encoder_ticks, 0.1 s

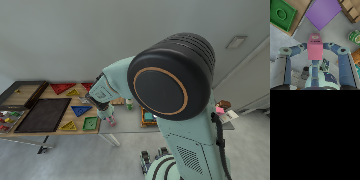R joints -46 23 109 -10 41 141, 302 335 911, 0 0 -100, 4 -100 0, 48, tips 0 -32 147, 28 16 146, -27 16 146. Torso joints 248. Base. Camera 49 200 1490, 62 -9 -78, -14 -99 0
1521,2312,3293,1939,2519,3652,48,0,-32,147,28,16,146,-27,16,146,248,0,0,2048

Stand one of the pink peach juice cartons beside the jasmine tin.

1521,2312,3293,1940,2519,3652,29,0,-23,144,18,10,143,-18,10,143,248,0,0,2048
